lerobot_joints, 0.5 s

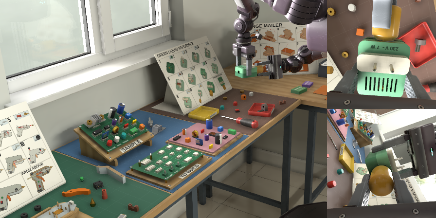R joints 14 39 -40 88 -35 40 125, 466 -22 898, 21 98 6, 21 -10 97, 35. L joints 111 12 -129 94 -54 19 -112, 483 56 905, -1 0 -100, -97 23 1, 66. Torso joints 743. Base. Camera -827 1508 1478, 75 -56 -36, -62 -78 -6
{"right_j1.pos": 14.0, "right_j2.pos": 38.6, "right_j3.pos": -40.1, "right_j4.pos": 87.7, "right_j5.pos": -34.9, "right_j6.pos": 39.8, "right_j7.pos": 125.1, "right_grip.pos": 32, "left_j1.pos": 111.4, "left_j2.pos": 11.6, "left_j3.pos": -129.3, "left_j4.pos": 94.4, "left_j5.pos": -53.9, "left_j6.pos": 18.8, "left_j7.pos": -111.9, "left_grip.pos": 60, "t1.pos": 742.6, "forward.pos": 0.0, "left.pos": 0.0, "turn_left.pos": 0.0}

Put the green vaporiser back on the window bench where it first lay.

{"right_j1.pos": 13.2, "right_j2.pos": 40.0, "right_j3.pos": -39.2, "right_j4.pos": 88.1, "right_j5.pos": -35.4, "right_j6.pos": 40.8, "right_j7.pos": 125.7, "right_grip.pos": 48, "left_j1.pos": 111.6, "left_j2.pos": 11.7, "left_j3.pos": -129.3, "left_j4.pos": 95.1, "left_j5.pos": -53.8, "left_j6.pos": 17.4, "left_j7.pos": -111.2, "left_grip.pos": 51, "t1.pos": 742.7, "forward.pos": -0.1, "left.pos": 0.1, "turn_left.pos": 0.0}
